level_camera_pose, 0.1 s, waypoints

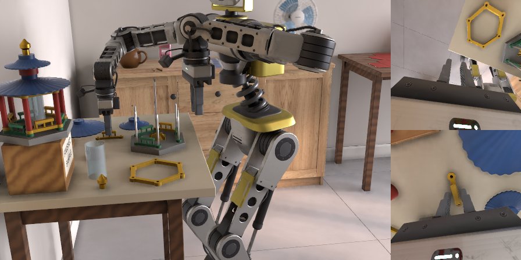R -313 526 1540, 0 100 0, -14 0 99, 26. L -3 344 1163, 0 100 0, -27 0 96, 22. Base. Camera 1358, -1 33 94, 100 2 0
R422632635500600500486500599026 L499586541500600500473500596022 B500500500

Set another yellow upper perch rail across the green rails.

R422632635500600500485500599000 L499586541500600500472500596022
